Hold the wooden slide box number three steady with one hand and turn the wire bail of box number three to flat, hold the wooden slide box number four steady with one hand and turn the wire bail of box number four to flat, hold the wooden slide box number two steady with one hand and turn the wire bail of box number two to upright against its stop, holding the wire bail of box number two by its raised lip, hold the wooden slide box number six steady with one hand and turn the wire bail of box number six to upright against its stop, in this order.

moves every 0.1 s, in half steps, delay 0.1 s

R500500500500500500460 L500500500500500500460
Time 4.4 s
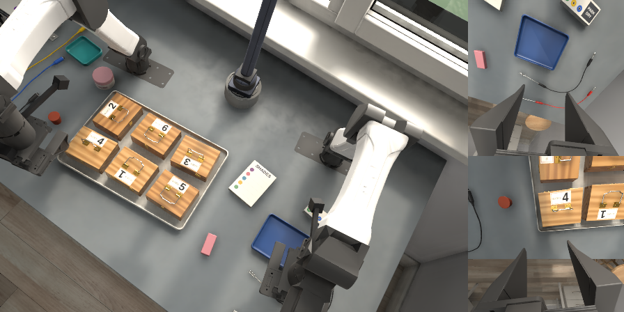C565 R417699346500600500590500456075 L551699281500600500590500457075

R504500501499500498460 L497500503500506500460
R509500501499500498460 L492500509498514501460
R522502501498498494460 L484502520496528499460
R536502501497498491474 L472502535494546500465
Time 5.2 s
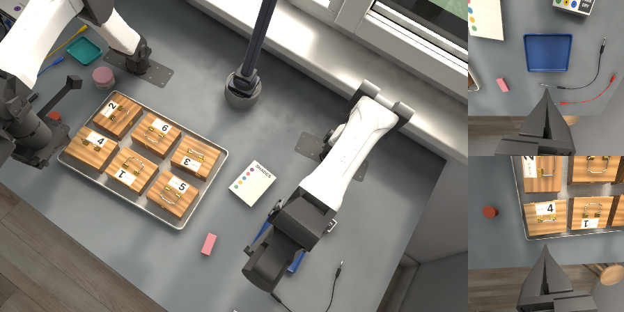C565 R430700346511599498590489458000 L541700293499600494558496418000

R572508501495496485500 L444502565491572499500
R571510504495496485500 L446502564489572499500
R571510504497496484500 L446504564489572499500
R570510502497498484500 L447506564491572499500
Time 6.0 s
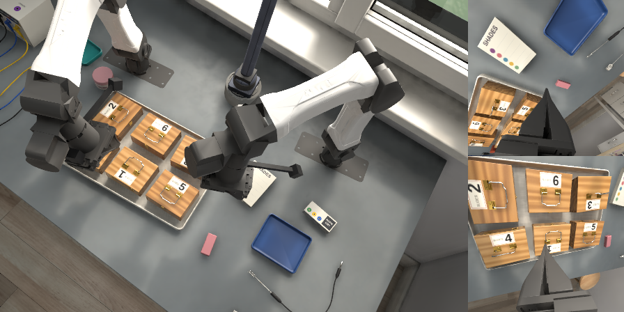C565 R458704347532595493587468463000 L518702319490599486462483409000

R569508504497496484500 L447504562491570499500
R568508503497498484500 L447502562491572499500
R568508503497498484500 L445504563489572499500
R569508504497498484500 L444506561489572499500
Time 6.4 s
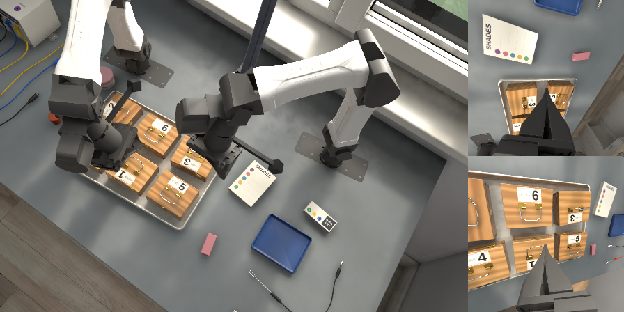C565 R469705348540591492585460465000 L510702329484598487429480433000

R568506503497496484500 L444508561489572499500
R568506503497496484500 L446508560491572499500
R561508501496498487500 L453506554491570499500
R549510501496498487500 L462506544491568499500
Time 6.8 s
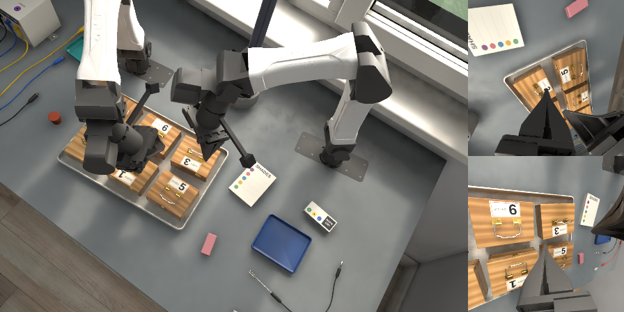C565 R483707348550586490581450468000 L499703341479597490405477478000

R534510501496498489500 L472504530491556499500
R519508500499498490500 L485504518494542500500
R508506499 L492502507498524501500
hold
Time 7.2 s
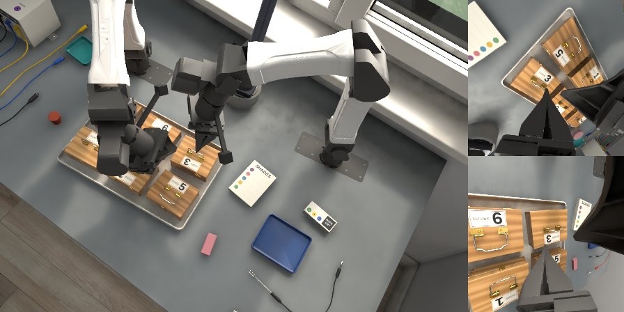C565 R486708348554583490578446470000 L496704344477597492403477502000

L499500503500504500500
hold
hold
R504510499497500499500 L497504497500504500500
R506522498497500497500 L492514494501510497500
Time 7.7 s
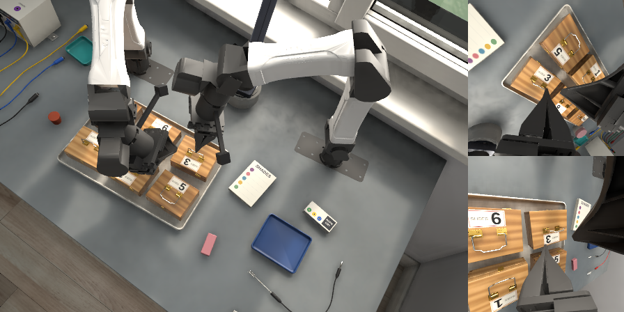C565 R486709348554583490578445470000 L496705344477597492403477504000

R506530498 L487522494501512496500
R508532499497500497500 L487526494501512496500
R506530498 L492526496501510496500
R502524499 L497524499
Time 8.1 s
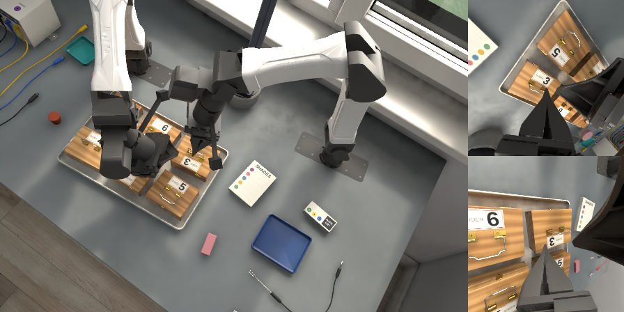C565 R487715348556582488577444471000 L494709343479598494403480511000

R496520499501500504500 L498522501
R487520500501500510500 L497518499
R485518499499500511500 L503514508
L513508525
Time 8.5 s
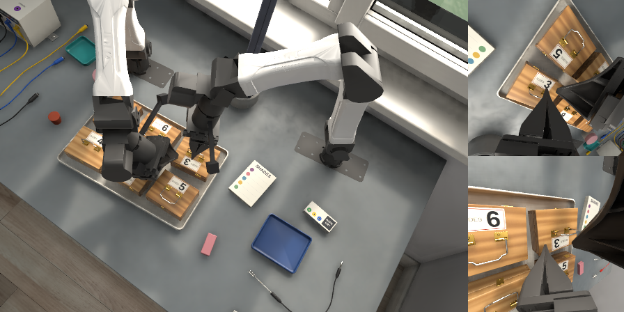C565 R487717348554583488578445471000 L494712344480598494403481512000

L518506536
L519502544
L518508540
L513512527
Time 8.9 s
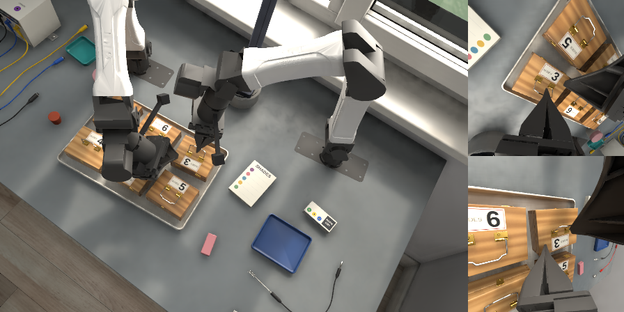C565 R487717348554583488578445471000 L497713350480598494403480512000

L510516518
L506518513
L505520509
L504520505
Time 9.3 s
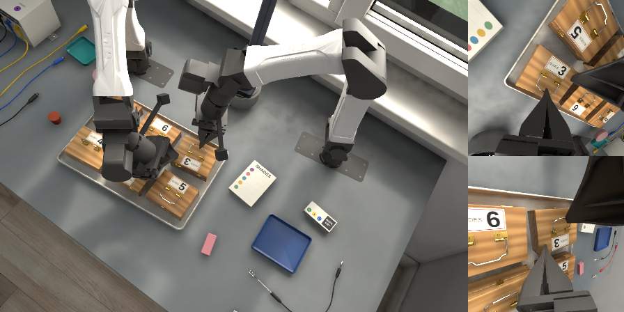C565 R487717348554583488578445471000 L499716353479598494403480512000

L505518503501500497500
hold
hold
R493504498499498503500 L502504499502498499500
R497494499499498498500 L501498496502496499500
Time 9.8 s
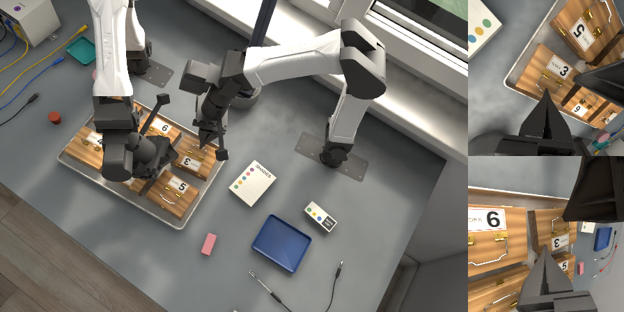C565 R487717348554583488578445471000 L499717353479598494403480512000

R499484498499498496500 L501488497
R499472498499498498500 L500476500
R498458501 L496462501
R492448503501502502500 L490456501501500504500
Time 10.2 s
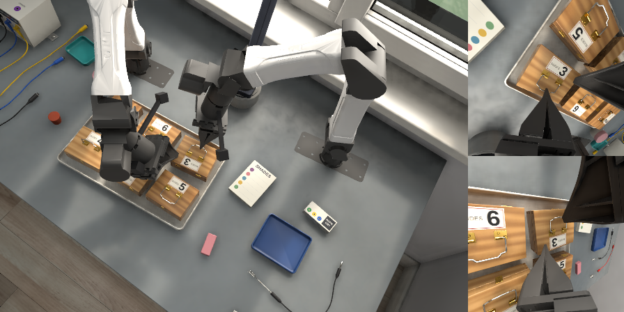C565 R487712347556582489577443472000 L498713352480598494402480510000

R473456507502506506500 L471462501503498508500
R448472509501508510500 L448474501504498513500
R426488512502508512500 L422486501503500516500
R410494513502510512500 L405494500504500518500
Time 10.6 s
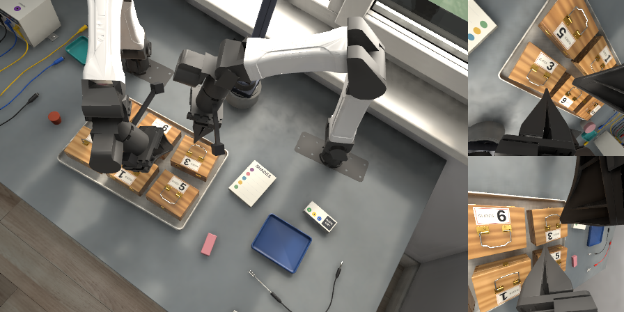C565 R480706349552584488579447468000 L492708352474596495404474509000

R404498515502510512500 L394498499504500518500
R404500515502510512500 L392498498503500516500
R402502516502510512500 L392496498503500516500
R404500515501510510500 L392496498504500518500
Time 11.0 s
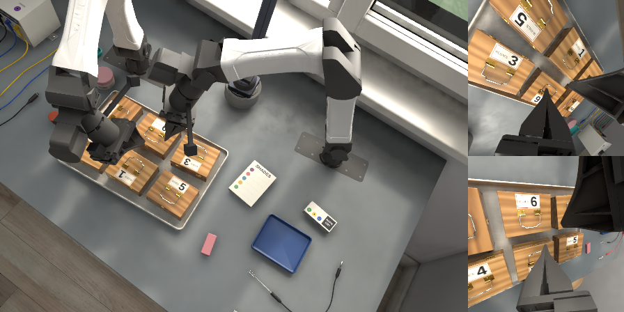C565 R462706351544588486580454463000 L472707352464593497407464508000

R401500518501510510500 L392498500504500518500
R403500518502510512500 L395502501504500518500
R413502516502510512500 L406506502503500516500
R427506516502510512500 L420508501503500516500
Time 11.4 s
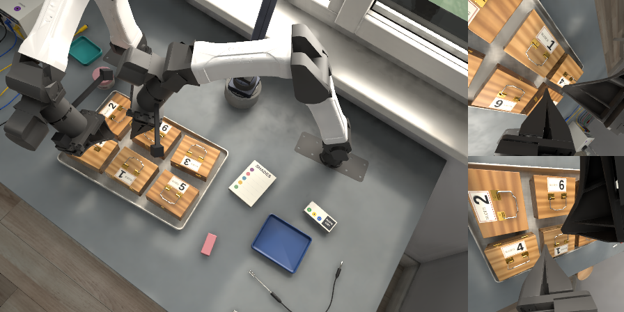C565 R444706354537592484581460457000 L453707352453588499412454507000

R451506512501510510500 L448508501503500516500
R475504506501508508500 L471506501503500514500
R490502501502504506500 L487506500
hold
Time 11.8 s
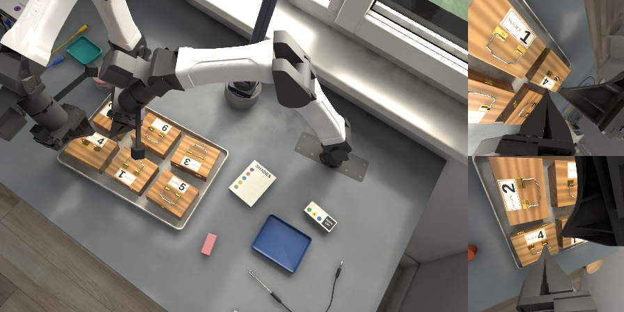C565 R436707356530594483580465452000 L444708353446584501416446506000

L498498501501500502500
hold
L497500499
R498502501 L495514497
R496506501 L492528496503502501500
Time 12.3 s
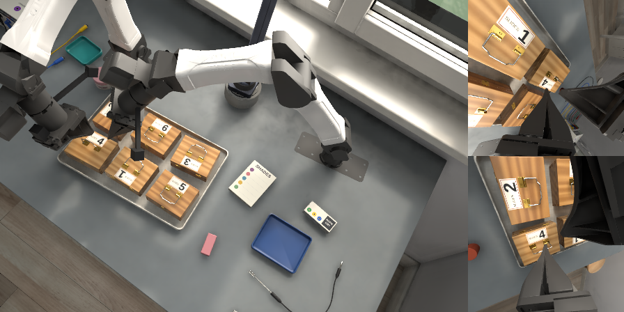C565 R436707356529594483581466452000 L443709352445584501416445506000

R497508503503502501500 L492538494
R497508503 L492538496
R496508501 L495534497
R498510501 L497528499
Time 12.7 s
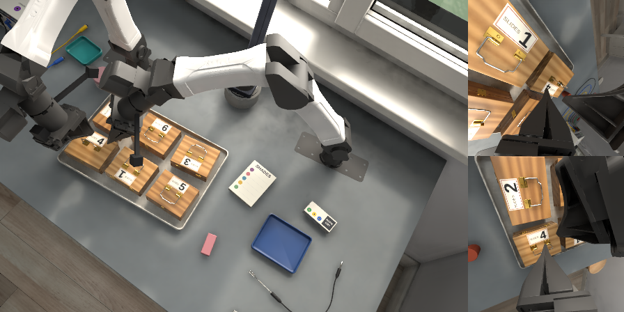C565 R435709357529594484580467451000 L442716352445583502417445505000

R500510500 L505524503501500497500
R500510500 L514520504502500493500
R497512499 L520522504503500489500
R497512497 L527528506503500484500
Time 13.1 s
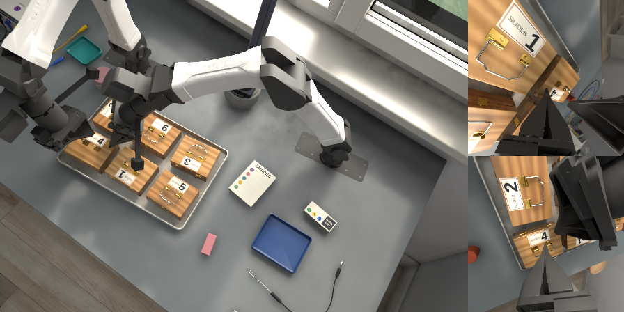C565 R435711357529594484580467451000 L443718352446584502416446505000

R492508484 L529528505503500484500
R484504470 L529528505
R479502461
R479502461
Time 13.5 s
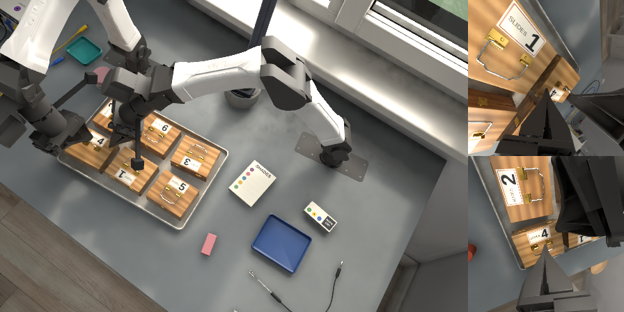C565 R433712352529594484580467450000 L443718352446584502416446506000

R483508468
R488514477
R491520486500500500500
R493522492
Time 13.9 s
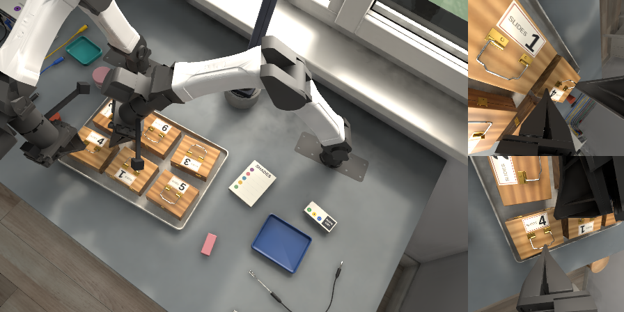C565 R431713348529594484580467451000 L443718352446584502416446506000

R494522496501500502500
R495520497
hold
hold
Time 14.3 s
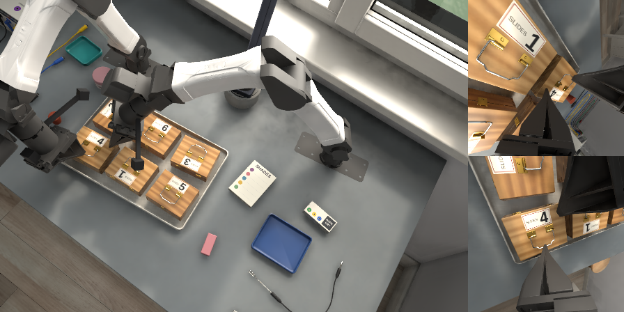C565 R430716347529594484580467450000 L443718352446584502416446506000

R499502503 L515510499502500493500
R501496504 L503494497501500502500
R501486502500498500500 L500482500501500502500
R499476503 L500470500501500502500
R501464504503500501500 L501456504
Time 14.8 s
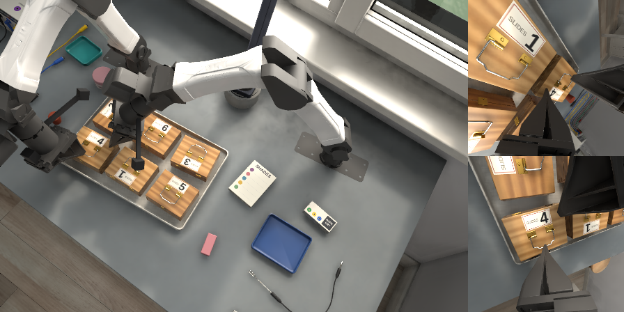C565 R430715347529594484580467451000 L443716351445583502417445505000

R505456509505500503500 L503448509503500503500
R516462524509500503500 L511456526506500506500
R530476541515500506518 L518472547510500511500
R547488558517502507500 L527486569511498513500
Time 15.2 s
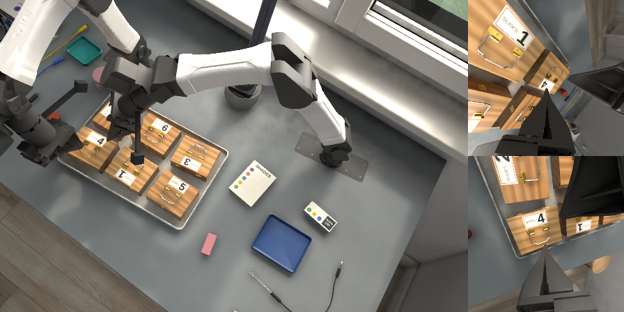C565 R432708350528595488581470450000 L444708355442581504419442504000

R557496572517502507500 L531494580511498515500
R564500578517502507500 L536500589512498517500
R562502578520502508500 L535504585514498516500
R556504572520502508500 L532506578513498515500
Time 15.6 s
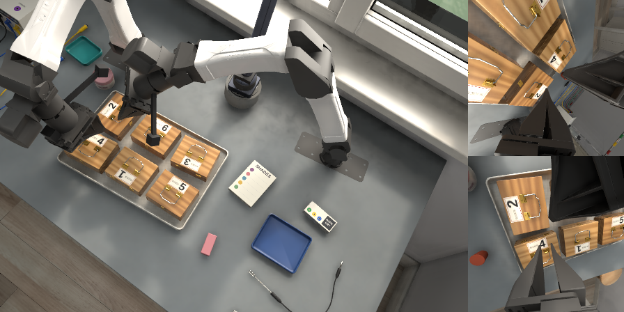C565 R444707365523597500582481445018 L450708371433574510426433497000

R548504562520500508500 L526506567511498515500
R530504541517500507500 L516506543511498513500
R515504520513500506500 L507504521508500512500
R505502509508500504500
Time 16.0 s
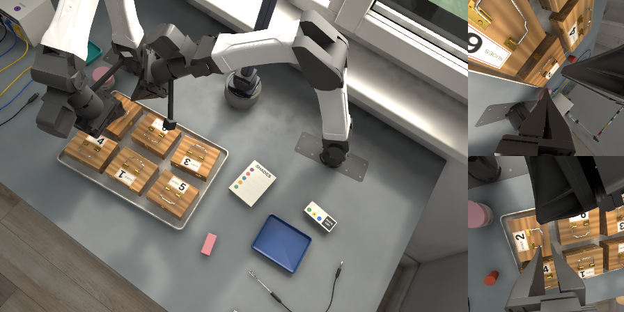C565 R451708373519598511582491444018 L454709381427567515432427492000

hold
L500498500503498501500
hold
L500498500
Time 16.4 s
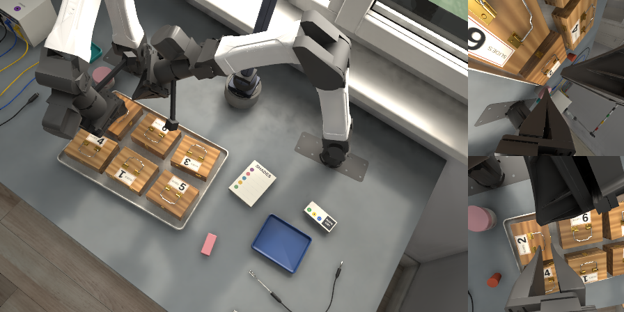C565 R451708374518598512582492444018 L454709381426566515433426491000

R500502500 L500500500
R499510503 L496510499498498501500
R497520503501502502500 L491522499
R499526503 L489532497497496499500
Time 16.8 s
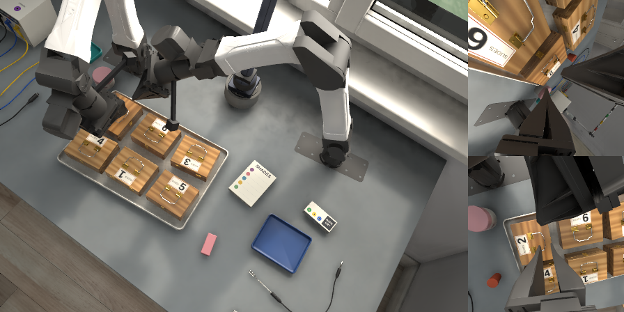C565 R451709374518598512582492444018 L454710381426566514433426491000

R500526500 L492530501
R498526501 L495526497
R498524501 L500522500500500500500
R500522500 L512530498499500492500
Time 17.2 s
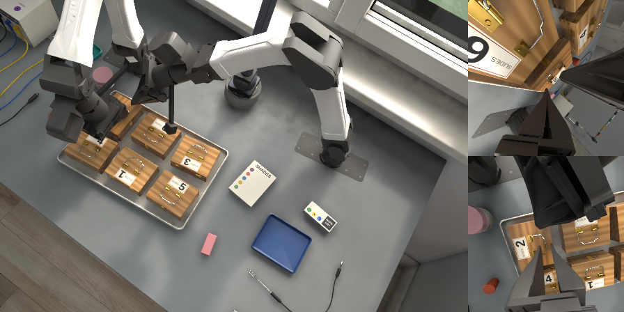C565 R451714374518598512582492443018 L453716381426566513432427491000

R499520498 L526538496499500484500
R497518499 L540550495498500475500
R497514499 L554564492499500466500
L559568493499500465500
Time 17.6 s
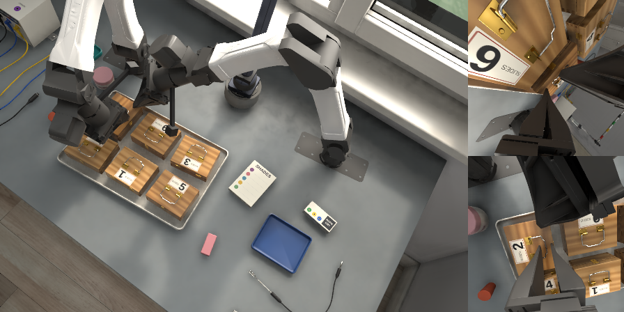C565 R451717374518598512582492443018 L454718381428568513430429492000

R498506501500500500497
hold
hold
R498506501501500502496
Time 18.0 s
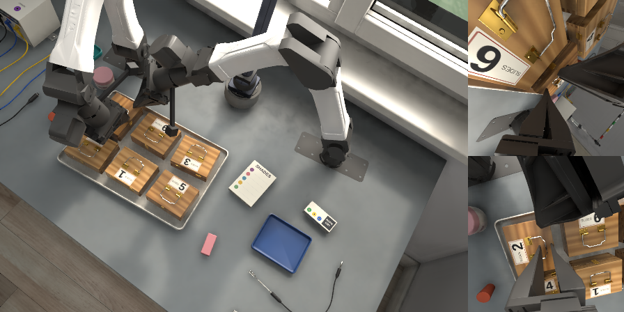C565 R451718374518598512582492443014 L454719381429569513430429492000

hold
R499504498500500500497
hold
R501506497498500501497
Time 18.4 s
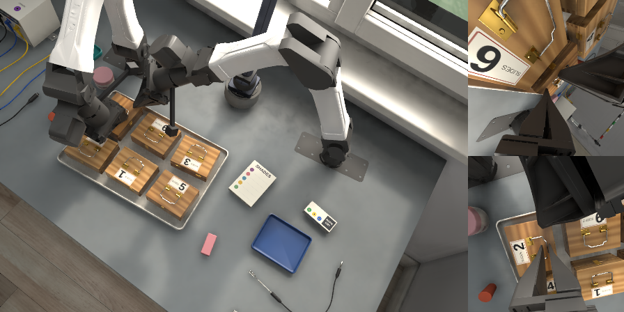C565 R451718374518598513582493443011 L454719381429569513430429492000

hold
R499504496498500501497
hold
hold
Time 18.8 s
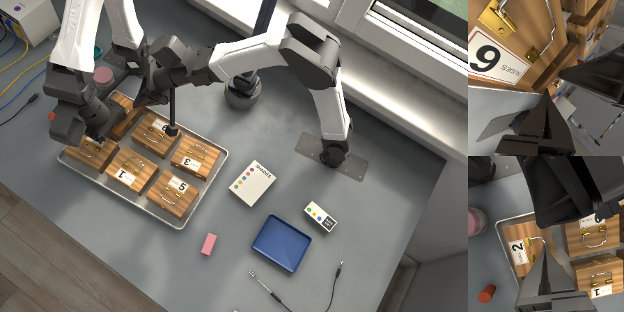C565 R451718374518598513582493443001 L454719381429569513430429492000

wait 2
R496494501
R496484506501500502500
R492478507
R491478509
R487480511
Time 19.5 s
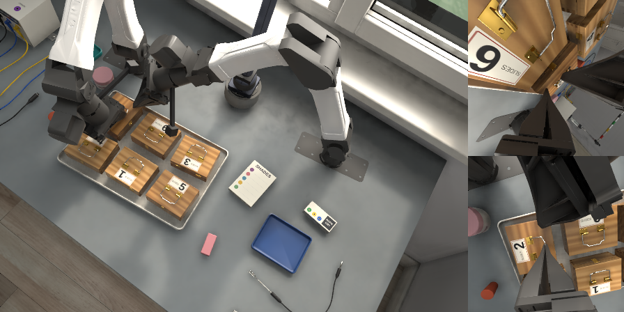C565 R450715375517598512581493442001 L454719381429569513430429492000

R485484511
R483488512
R482492515503498501500
R476496516504496505500
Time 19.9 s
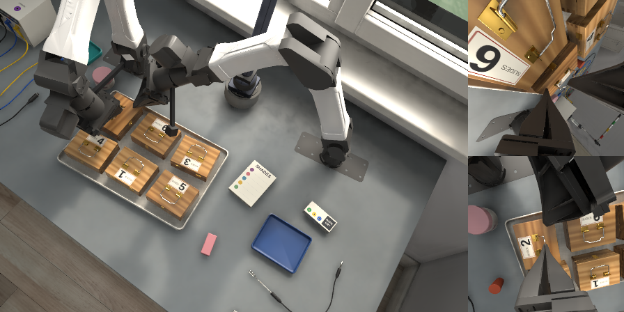C565 R448712376518598512581493442001 L454719381429569513430429492000

R473498520
R476500516504496507500
hold
R490502508
